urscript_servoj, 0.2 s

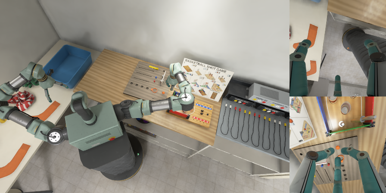R joints 62 118 -69 106 -110 98 46, 186 -635 184, 0 -2 -100, -7 100 -2, 21, tips 0 -19 147, 17 9 146, -16 10 147. L joints 120 46 -93 115 -105 122 -62, 399 212 329, 0 0 -100, 0 -100 0, 142, tips 0 82 147, 71 -41 147, -71 -41 147. Torso joints 430. Base. Camera -377 -165 1277, 45 -18 -87, -38 -92 0
servoj([1.0742, 2.0581, -1.2041, 1.8557, -1.9199, 1.7177, 0.8015]) # right
rq_move(217) # right
set_thumb([0.000, -0.019, 0.147]) # right
set_index([0.017, 0.009, 0.146]) # right
set_middle([-0.016, 0.010, 0.147]) # right
servoj([2.1018, 0.8110, -1.6222, 2.0019, -1.8300, 2.1279, -1.0863]) # left
rq_move(0) # left
set_thumb([0.000, 0.082, 0.147]) # left
set_index([0.071, -0.041, 0.147]) # left
set_middle([-0.071, -0.041, 0.147]) # left
set_torso([0.430])
set_base([0.000, 0.000, 0.0000])

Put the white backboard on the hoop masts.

servoj([1.0520, 2.0164, -1.1752, 1.8207, -1.9271, 1.7262, 0.5976]) # right
rq_move(216) # right
set_index([0.016, 0.009, 0.146]) # right
servoj([2.1032, 0.8109, -1.6222, 2.0010, -1.8296, 2.1290, -1.0875]) # left
set_base([0.000, 0.000, 0.0002])
